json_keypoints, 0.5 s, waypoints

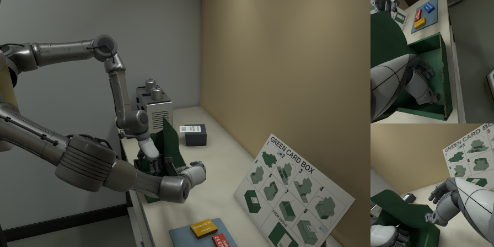R 692 -197 997, -2 91 -41, 100 2 0, 37, tips 14 25 133, 25 77 135, 7 77 135, -11 77 131. L 578 21 870, -13 22 -97, -47 84 25, 52, tips 13 -17 134, 25 -85 135, 7 -85 135, -12 -85 132. Base. Camera 376 -1119 1651, 29 85 -43, 95 -32 -1
{"right": {"points": [694.8, -306.7, 1045.7, 664.1, -197.7, 997.0, 720.7, -196.5, 996.9], "thumb": [14.3, 24.5, 133.5], "index": [25.0, 77.2, 135.0], "middle": [6.6, 77.3, 135.0], "ring": [-11.4, 77.2, 131.5]}, "left": {"points": [593.6, -5.1, 986.6, 561.0, 51.0, 879.5, 595.1, -9.5, 861.5], "thumb": [13.1, -17.0, 134.1], "index": [25.2, -84.9, 135.2], "middle": [6.6, -85.0, 135.0], "ring": [-11.6, -85.3, 131.6]}, "base": [0.0, 0.0, 0.000]}

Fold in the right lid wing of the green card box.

{"right": {"points": [693.7, -307.4, 1046.2, 662.7, -198.3, 997.6, 719.9, -197.1, 997.6], "thumb": [14.5, 24.4, 133.5], "middle": [6.6, 77.2, 135.0], "ring": [-11.4, 76.9, 131.4]}, "left": {"points": [592.1, -5.2, 949.5, 560.0, 50.5, 842.0, 594.4, -10.1, 824.4], "thumb": [13.3, -16.8, 134.1], "index": [25.2, -85.0, 135.3], "ring": [-11.6, -85.5, 131.6]}, "base": [0.2, 0.1, 0.000]}
